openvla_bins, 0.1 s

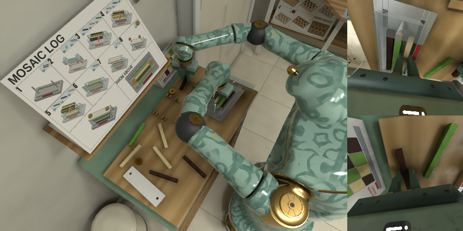R 57 -177 1160, 7 49 87, 91 33 -26, 21. L 204 -87 1082, 20 34 92, -78 -51 36, 12. Base. Camera 972, -7 -49 -87

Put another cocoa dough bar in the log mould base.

128 128 128 128 128 128 39 128 128 128 128 128 128 25 128 128 128
